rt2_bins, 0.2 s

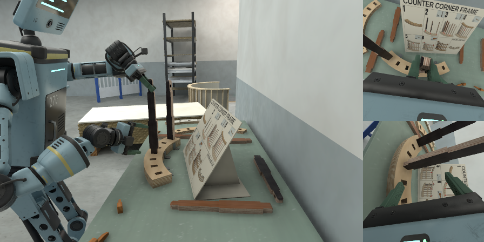R 435 -146 138, 71 62 -34, 33 13 93, 100. L 496 -68 335, 64 -17 -75, -26 -97 0, 18. Base. Camera 448 -1075 471, 16 95 -27, 98 -17 -2

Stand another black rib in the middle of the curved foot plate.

0 128 128 128 128 128 128 23 128 128 126 128 128 128 254 128 128 128
